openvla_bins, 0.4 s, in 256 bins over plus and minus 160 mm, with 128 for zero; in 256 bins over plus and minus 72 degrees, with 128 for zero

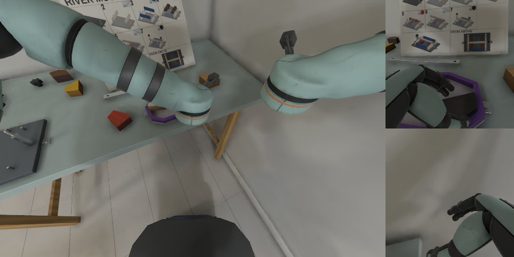R 269 -121 358, 9 -29 95, 99 10 -7, 64, tips 13 3 105, 17 81 107, 3 78 105. L -17 -110 468, 34 -1 94, 84 45 -30, 46, tips 13 -10 104, 17 -68 105, 3 -69 105. Base. Camera 366, 0 -57 -82

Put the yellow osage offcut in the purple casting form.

76 121 134 96 118 116 217 128 128 128 128 125 129 129 128 128 89 110 74 132 138 137 143 128 128 128 128 128 128 128 128 128 128 128 128
